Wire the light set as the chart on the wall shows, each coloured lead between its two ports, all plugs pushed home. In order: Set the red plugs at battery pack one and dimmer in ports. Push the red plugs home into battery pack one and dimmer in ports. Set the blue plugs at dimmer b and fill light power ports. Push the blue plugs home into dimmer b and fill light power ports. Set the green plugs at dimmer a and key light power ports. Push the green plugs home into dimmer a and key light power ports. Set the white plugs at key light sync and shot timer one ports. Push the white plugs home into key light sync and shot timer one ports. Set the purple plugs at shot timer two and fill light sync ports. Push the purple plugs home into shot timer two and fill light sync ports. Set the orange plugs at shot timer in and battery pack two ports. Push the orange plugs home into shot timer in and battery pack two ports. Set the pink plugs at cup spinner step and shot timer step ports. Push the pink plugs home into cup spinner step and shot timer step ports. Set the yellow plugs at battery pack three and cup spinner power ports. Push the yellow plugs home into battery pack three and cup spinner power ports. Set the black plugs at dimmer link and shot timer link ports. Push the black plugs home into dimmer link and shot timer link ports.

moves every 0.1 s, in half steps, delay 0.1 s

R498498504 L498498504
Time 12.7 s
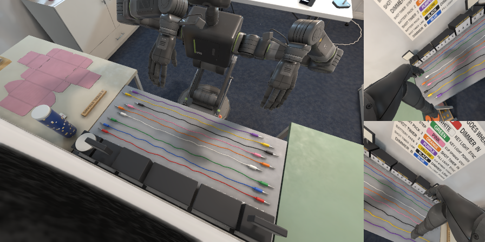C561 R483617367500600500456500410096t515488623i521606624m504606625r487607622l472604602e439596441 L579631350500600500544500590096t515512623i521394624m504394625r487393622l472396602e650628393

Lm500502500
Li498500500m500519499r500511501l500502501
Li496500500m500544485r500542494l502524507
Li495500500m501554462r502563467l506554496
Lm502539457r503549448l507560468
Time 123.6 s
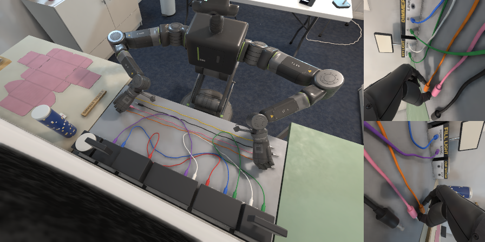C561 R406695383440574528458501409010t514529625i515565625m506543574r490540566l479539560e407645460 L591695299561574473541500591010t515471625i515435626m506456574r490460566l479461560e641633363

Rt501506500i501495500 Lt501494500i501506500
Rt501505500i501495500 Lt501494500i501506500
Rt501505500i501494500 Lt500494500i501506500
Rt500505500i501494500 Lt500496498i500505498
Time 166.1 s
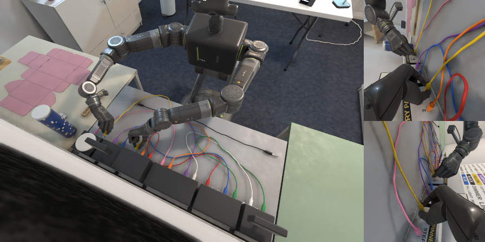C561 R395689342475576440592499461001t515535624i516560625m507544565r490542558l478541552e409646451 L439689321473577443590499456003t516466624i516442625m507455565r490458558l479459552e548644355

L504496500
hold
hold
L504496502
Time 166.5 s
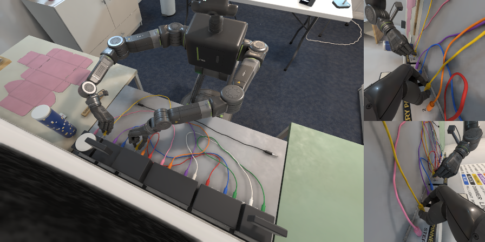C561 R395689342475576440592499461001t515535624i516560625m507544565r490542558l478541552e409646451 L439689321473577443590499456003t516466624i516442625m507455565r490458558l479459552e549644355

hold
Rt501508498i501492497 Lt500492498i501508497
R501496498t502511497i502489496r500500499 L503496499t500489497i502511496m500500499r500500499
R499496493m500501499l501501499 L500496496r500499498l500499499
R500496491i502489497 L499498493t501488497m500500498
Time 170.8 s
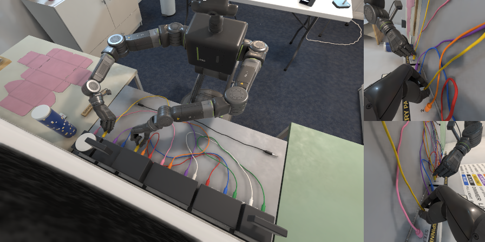C561 R397689344472574439591500458000t515536625i516555626m506544574r490540566l478539559e408647455 L441689324472574439591500458000t515463624i516444626m507457574r490460566l479462559e552644353

R495498488t501511496i502489495m500500497r500500497l501501498 L497498487t501493498i502509497m500500499r500499499l500499500
R493496483t501514495i503485495 L495498484t501488496i503515495m500500497r500500497l501499498
R490496479i502485494m500500497r500500497l501500497 L493500478t501485495i503517494
R489498477m500500497r500500497l501500498 L493500474m500500497r500500497l501500497
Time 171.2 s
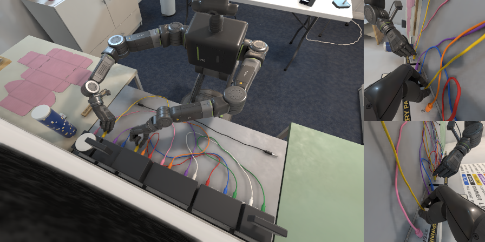C561 R396689342472574439591500458000t517537624i518554626m506544571r490540564l479540557e409647451 L440689323472575440591500458000t517463625i518446626m507457572r490460564l479461558e550645355

R489500477m500500497r500500497l500500498e507496472 L494500472m500500497r500500497
R489498478m500500497r500500497l500500498 L496500473t499484494m500500497r500500497l500500498
R487496478 L496500473m500500497r500500497l500500498
R485498472m500500497r500501497l500501498 L493502470497498501500
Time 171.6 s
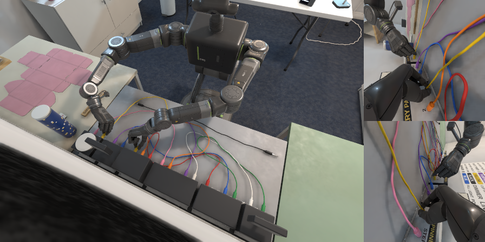C561 R396689340473575440591500459000t518536624i516553625m506544567r490540560l479540555e410647448 L438689321472575440591500458000t519463625i518447626m507457568r491460560l479461555e547647356

R483500471 L494502468m500500497r500499497l500499498
Rm500500497r500501498l500501498
R485500477 L497504471m500500497l500499498
R488500485m500501498r500501498l500501498 L500504478m500499498r499499499
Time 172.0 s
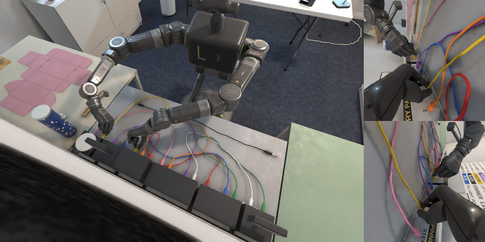C561 R396689340473575440591500459000t519536624i517552625m507544564r490541558l478541552e411647447 L438689321472575440591500458000t520465625i519448626m507456565r491459557l479460553e546647357

R491500491 L504504484
R494500495 L505502489
R494498495r499502500 L507502490m500499499r500498499l500499499
R495498493
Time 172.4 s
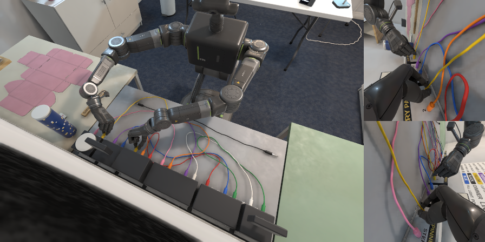C561 R396689340473575440591500459000t518536624i517552625m507545563r490542556l478542551e410647449 L438689321472575440591500458000t518464625i518448626m507456563r490459557l478459552e548647356

hold
hold
R498498499t499513496i502489496m500500501r500499500l500500501 L506500496t499486495i501513494m500500501r500500501l500500501
R501494507t498505498i500498499m500500503r500499502l500500503 L512496504t498495498i500503498m500501505r500502503l500500503
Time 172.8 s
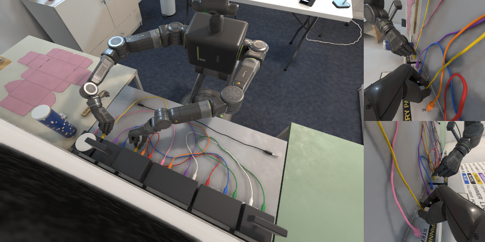C561 R396689340473575439591500459000t517536624i517552625m507545563r490543556l478542551e409647450 L439689321472574439591500458000t518463624i518447626m507455563r490457556l478458551e549646355

R505482516t498495500i499509500m500497507r500499505l501498506 L515480514t498505500i499492500m500503508r500501505l501502506
R512466524t499492500i499511500m500497507r500498505l501498507 L523460525500498500500t498509500i498489499m500501507r500502505l501502506e524464488
R523450534500508500500t499491501i499512500m500500507r500499504 L547446531499492502500t499510501i498490499m500500506
R533446541500516500500t499495500i499506500l501499503 L570446526500484500500i498494500m500499504r500500502l500501503
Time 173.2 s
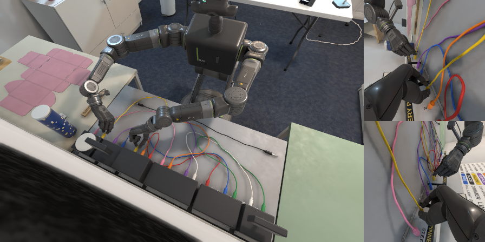C561 R397685344472574439591500458006t515531624i516562625m507542571r490541562l478540557e408644457 L442684324473574439592500460006t515468624i517438625m507457571r490459562l479460557e556639352

R536456539500522500500t500499500m500500502r500500502l500500501 L588460511500476500500t500502500i498499500r500500502l500500502
R536468532500528500500m500500501r500500502l500500501e497468546 L597474500500472500500i499501500r500500502
R535478524500530500500r500500502 L600484493503470499500r500500502
R535482524500532500500 L600484493503470499500r500500502l501500500
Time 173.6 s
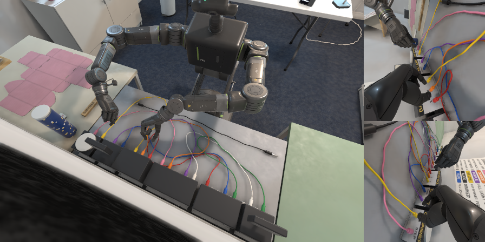C561 R403677352461574445581500442011t515528624i515566625m507543574r490541564l478539559e407637468 L461677326484574434597500476011t515472624i515435625m507456574r490459564l478461559e572632347

R535488524501532498500r500499501 L600488493501470498500e568486490
R535490524500530500500r500499501 L599492494500470500500e564486494
R534496526500532500500 L600496493500468500500
R535498524500532500500 L600500493501468498500
